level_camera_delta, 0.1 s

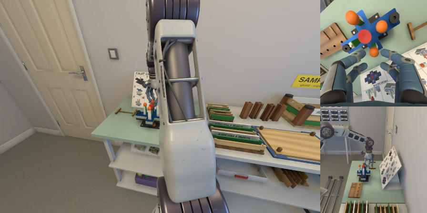R -35 354 674, 1 100 -1, -76 1 65, 34, tips 18 -25 146, 18 25 146, -18 24 147, -18 -24 146. Base. Head -52 31. Camera 511, 0 51 86, 100 0 0

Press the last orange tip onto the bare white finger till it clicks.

R500490500500500500499t500500500i500501500m500500500r500500500 B500500500
